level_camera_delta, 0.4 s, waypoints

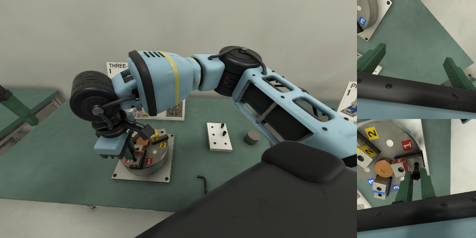R -149 333 180, -1 100 1, -5 1 -100, 15. L -401 203 167, 0 100 -1, -90 0 -44, 110. Base. Head -26 46. Camera 506, 0 72 70, 100 0 0

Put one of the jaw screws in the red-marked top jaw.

R502521501500500500485 L500500500 B500500500 E501500
